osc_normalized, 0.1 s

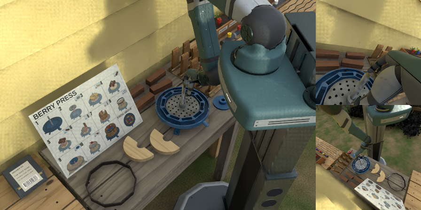R 194 -290 173, 30 -8 -95, 1 -100 9, 49, tips 15 3 125, 15 90 126, 6 44 74. Base. Camera 401 710 1153, -6 -68 -73, -100 9 -1

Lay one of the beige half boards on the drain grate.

[0.108, 0.058, -0.023, -0.026, 0.076, 0.204, 0.38, 0.001, 0.075, 0.001, 0.006, -0.078, -0.004, 0.002, 0.000, -0.014, 0.000, 0.000, 0.000]
